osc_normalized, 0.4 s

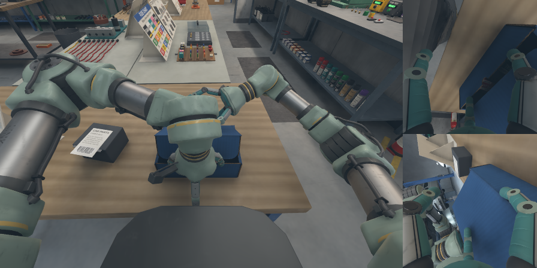R 518 3 137, -30 88 -37, -50 -48 -72, 120, tips 0 -68 147, 59 35 147, -61 29 147. L 333 14 85, 16 1 -99, 48 87 9, 142, tips 0 82 147, 71 -41 147, -69 -41 147. Base. Head 0 46. Camera 107 -1 488, 69 0 -72, 0 -100 0

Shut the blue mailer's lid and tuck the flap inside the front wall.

[-0.065, 0.000, -0.042, 0.005, -0.301, 0.004, -0.62, 0.000, 0.000, 0.000, 0.000, 0.000, 0.000, 0.001, 0.025, -0.002, 0.006, 0.004, -0.001, 0.000, 0.000, 0.000, -1.00, 0.000, 0.007, -0.006, 0.000, 0.000, 0.000, -0.008, -0.005, -0.007, 0.000, 0.000, 0.000, 0.000, 0.000]
